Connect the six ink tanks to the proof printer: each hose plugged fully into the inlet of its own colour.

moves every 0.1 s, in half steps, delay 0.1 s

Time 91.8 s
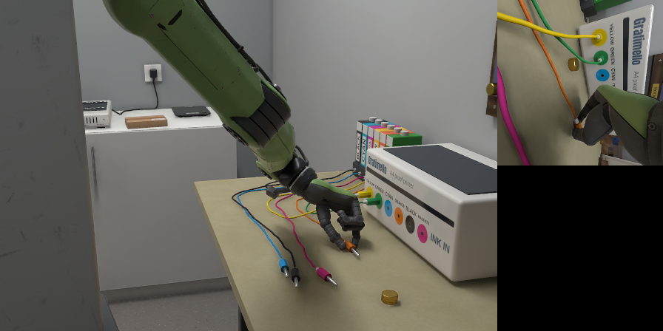C516 R549612496522572434595500531003t515534624i516560625m506544572r490540564e502538457

Rm500500497
Rm500500497r500500497
R500492500t502510497m500500497r500501497e500490500
R500476500e500474500
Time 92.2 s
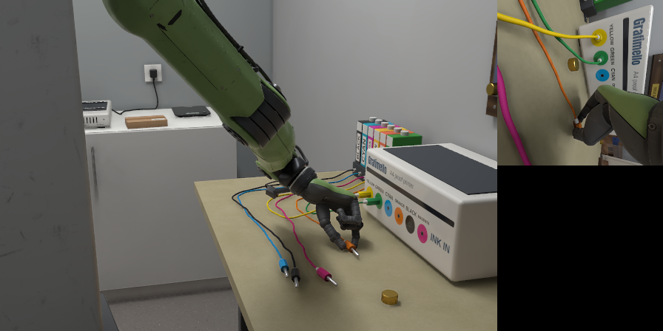C516 R549611496522572434595500531003t515534623i516560625m507544568r490540560e502538457

R500456500500500500500t502508498i501491497m500500497r500501497e500458500
R499444498t501504499i500495498m500500497e503452498
R499438498i500496499m500501498r500501499e505450497
R501442497t500504499e503450498
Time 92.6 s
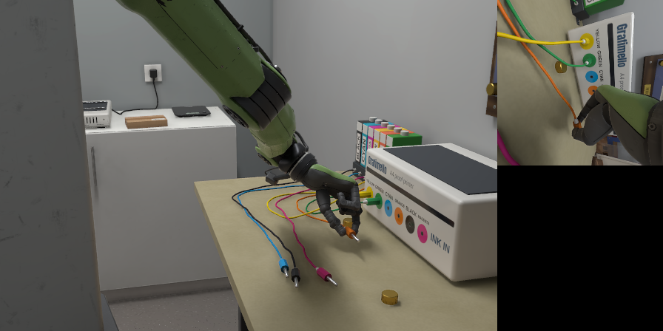C516 R549602496523571434595499532004t515533624i516560625m507544565r490542557e502531457

R502450499m500500501r500500501e500452500
R500462500e497456502
R499478498e497472502
R499492498
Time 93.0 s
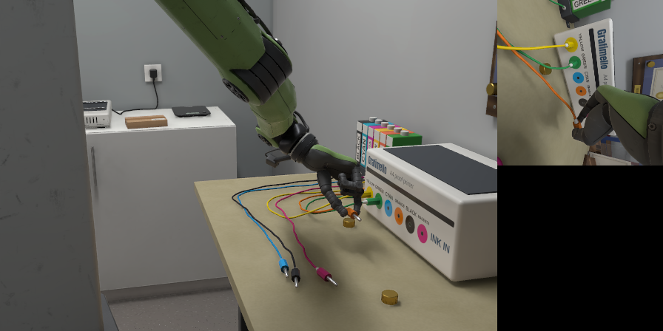C516 R549593496522572434595500532005t515533624i516560625m507544565r490542558e503521457

hold
hold
hold
R501498502500494500500
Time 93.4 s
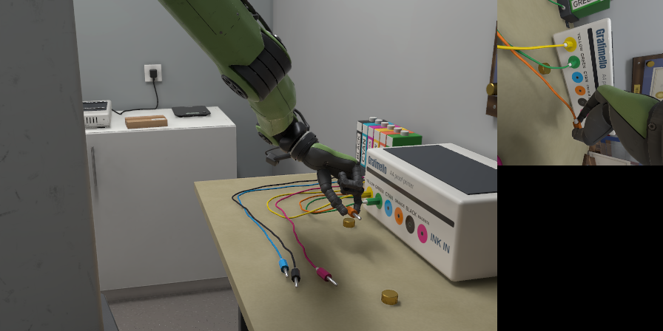C516 R549593496522572434595500532005t515533624i516560625m507544565r490542558e502520457

R504498502498488501500
R509500503497478502500
R511502505495470503500
R512502506493464505500
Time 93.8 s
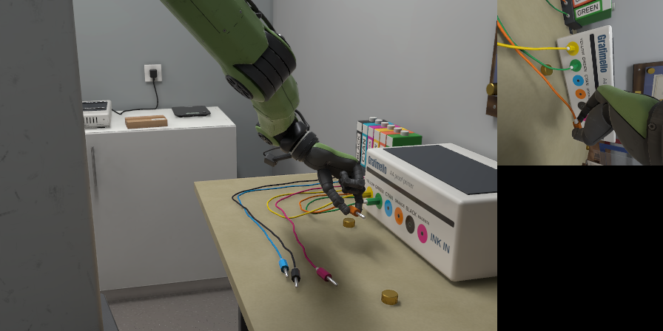C516 R551593497528571436591502542005t515533624i516560625m507544565r490542558e504519455

R512502506493462505500
R512500506493460505500
R511500505495460503500
R509500506495460503500
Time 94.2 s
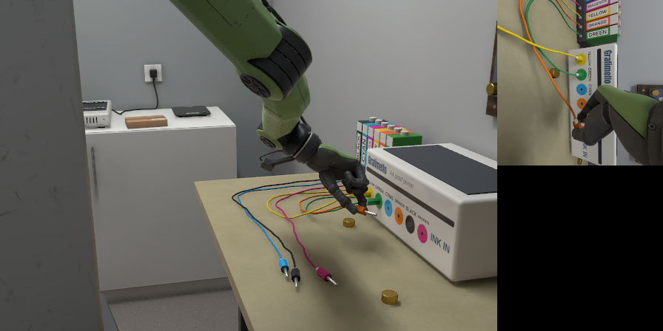C516 R554593498543569442576507565005t515533624i516560625m507544565r490542558e509518448

R508502504493460505500
R508500504492460503500
R507500503492460503500
R507500503493460505500
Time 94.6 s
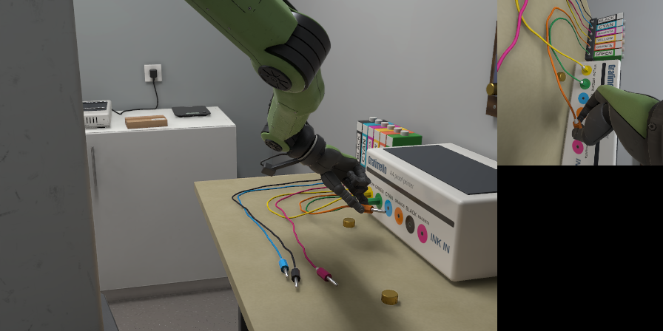C516 R556593499557568453554512583005t515533624i516560625m507544565r490542558e515514442

R507500503493462505500
R504500502493462505500
R504500502493460505500
R503500501492460506500
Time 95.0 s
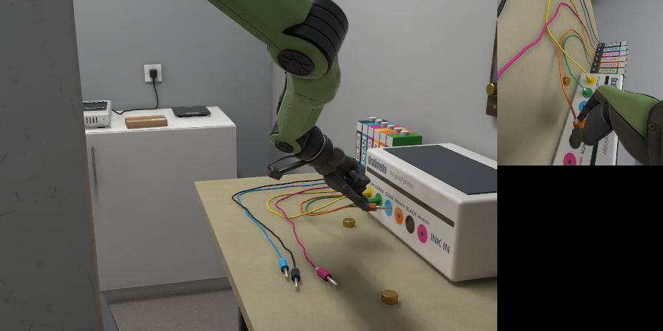C516 R558593501566567467529517594005t515533624i516560625m507544565r490542558e520508437

R504500499492462506500
R503500498492462506500
R503498498491462504500
R504496499491462504500
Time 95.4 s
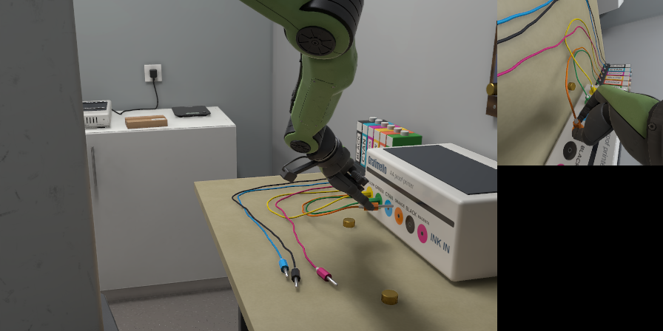C516 R559593501571568482501524597005t515533624i516560625m507544565r490542558e525502435

R504498499492462506500
R507504500492468506500
R509512499493474505500
R512522499497484502500
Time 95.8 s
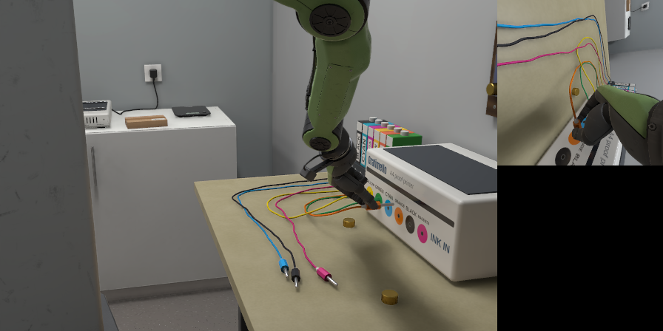C516 R560593502571570496477529593005t515533624i516560625m507544565r490542558e528495434

R510530500501492502500
R506530501
R503522501
hold
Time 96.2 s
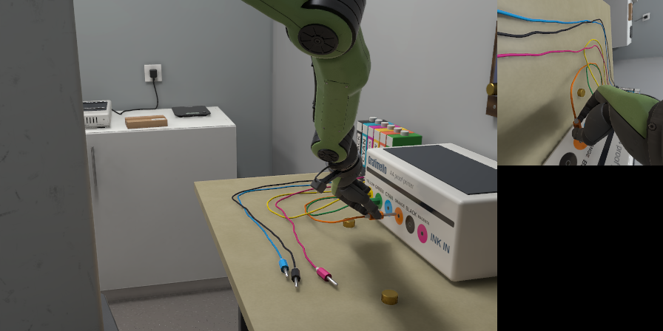C516 R562599502571571500472529591005t515533624i516560625m507544565r490542558e526501433

R500504500
hold
hold
hold
R501500502501496502500
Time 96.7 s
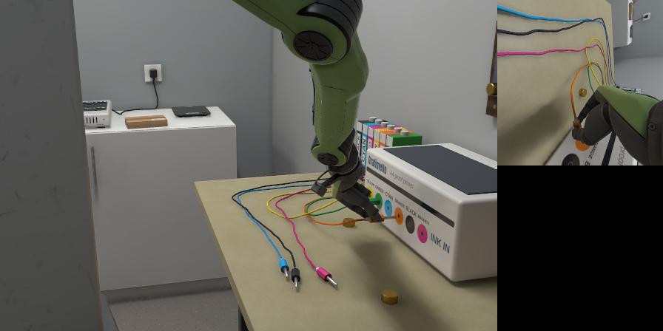C516 R562600502571571500472529591005t515533624i516560625m507544565r490542558e524503433

R504500502502494503500
R508498502502494503500
R510498500
R510498500
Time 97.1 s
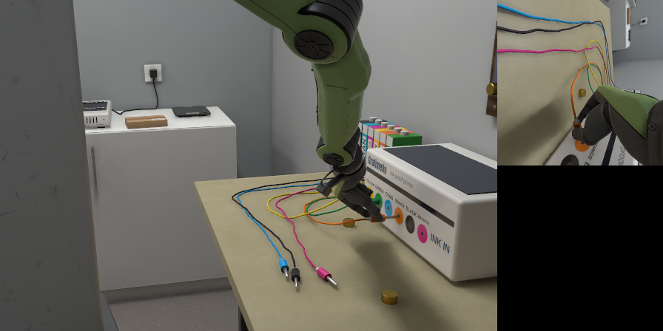C516 R563600502569572503468527591005t515533624i516560625m507544565r490542558e525503433

R508500502
R507500503501498502500
R506500501
R503500501500500500500
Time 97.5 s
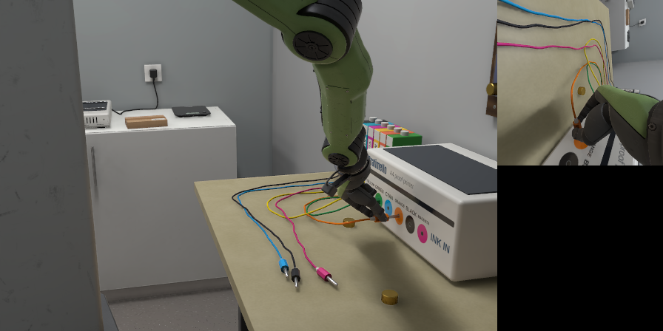C516 R565600503569572504467526591005t515533624i516560625m507544565r490542558e524503434

hold
R500500500
hold
Rt501507499i501493498m500500501r500500501
R503498501501500502500t501511497i502488496
R504498499t502514496i503485495m500500499r500501499
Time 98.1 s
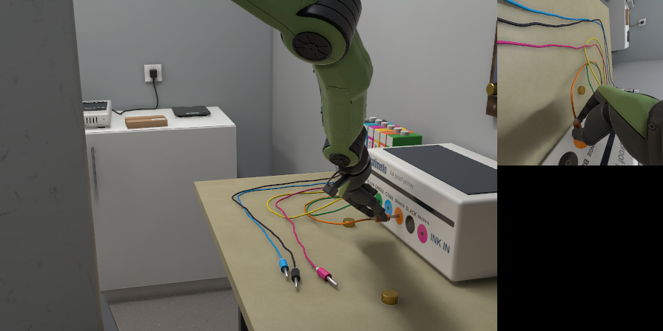C516 R565600503569572504467526591004t515533624i516560625m507544565r490542558e524503434

R511496498501502502500m500501498
R513498498501502502500t501514496i502485495r500501498
R519498499503502501500t501515495m500501498
R522498500503500501500t501516495i502484494
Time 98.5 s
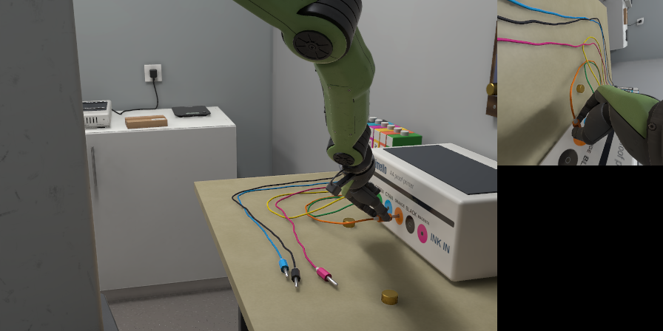C516 R567600503568573504468525591003t516534624i517559625m507545564r490543557e524503434

R526498499503500501500t502519493i504480492
R526500499t502522491i504477490
R529500500502502499500t501525490i504474488r500500499
R533500499503502498500t500527488i502471485
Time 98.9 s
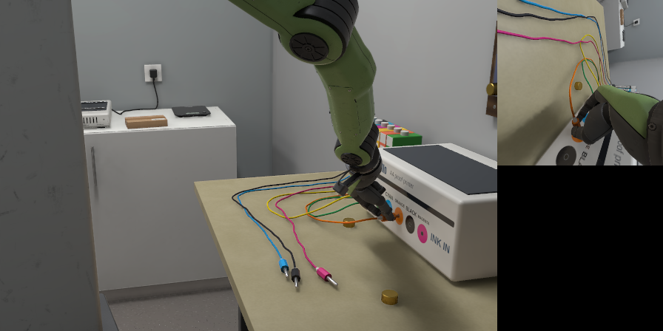C516 R569599503567574506467522592003t518535624i519560626m507545563r490543556e524504435

R532502500503500501500t500529486i502467482
R526500499502500499500t501529487i505467483
R515498497t502530486i505469484
R511500498
